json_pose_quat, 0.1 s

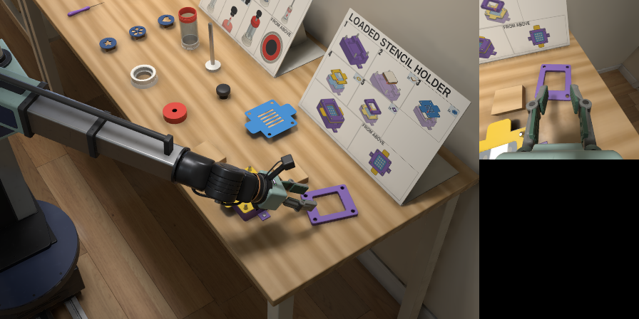R 744 604 860, 21 80 -56, 97 -26 0, 40. Base. Camera 1499 -34 2088, -57 35 -74, 55 84 -2
{"arm": {"position": [0.744, 0.604, 0.860], "rotation": [0.286, -0.701, -0.539, -0.370], "gripper": 0.040}, "base": [0.000, 0.000, 0.000]}

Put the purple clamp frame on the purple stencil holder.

{"arm": {"position": [0.774, 0.637, 0.859], "rotation": [0.276, -0.714, -0.516, -0.385]}}
